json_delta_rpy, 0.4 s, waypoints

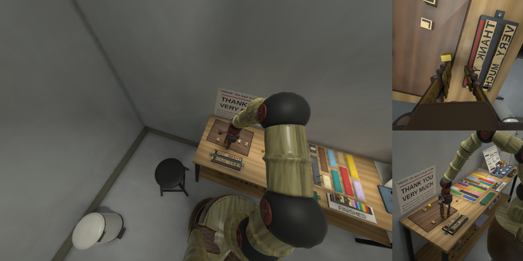R 534 103 76, 0 1 -100, -99 -16 0, 33. Base. Camera 47 211 959, 52 14 -84, 26 -96 0

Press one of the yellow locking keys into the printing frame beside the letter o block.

{"arm": {"position": {"x": 32.0, "y": -20.1, "z": 0.2}, "rotation": {"roll": -0.5, "pitch": -0.5, "yaw": 4.6}}, "base": {"forward": 0.2, "left": 0.1, "turn_left": 0.0}}
